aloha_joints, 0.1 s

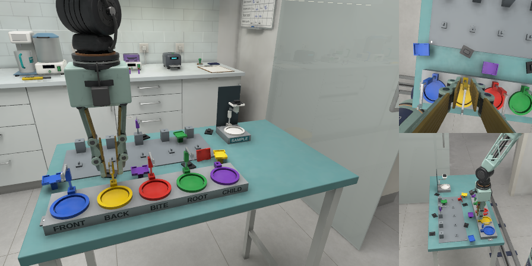R joints 42 20 134 2 25 -43, 413 -339 86, 1 0 -100, -1 -100 -1, 26. Torso joints 72. Base. Camera -153 -353 411, 85 -33 -41, -35 -94 2
[0.734, 0.352, 2.346, 0.031, 0.436, -0.756, 0.15, 0.072, 0.000, 0.000, 0.000]

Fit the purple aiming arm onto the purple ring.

[0.734, 0.349, 2.344, 0.030, 0.441, -0.755, 0.15, 0.072, 0.000, 0.000, 0.000]
